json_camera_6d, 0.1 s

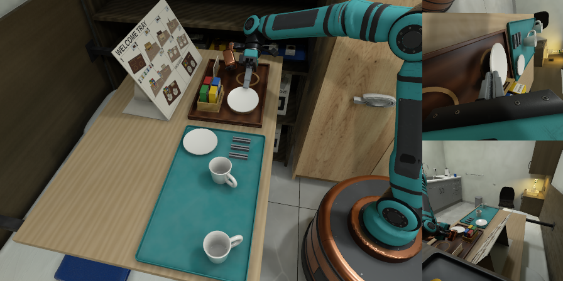R 133 -208 1080, -19 98 -4, -19 -8 -98, 3. Camera 727, -4 -67 -74
{"arm": {"position": [0.133, -0.208, 1.080], "rotation": [0.962, 0.180, -0.206, -0.193, -0.083, -0.978], "gripper": 0.003}}

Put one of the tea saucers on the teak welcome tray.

{"arm": {"position": [0.132, -0.199, 1.090], "rotation": [0.962, 0.180, -0.206, -0.193, -0.085, -0.977], "gripper": 0.000}}
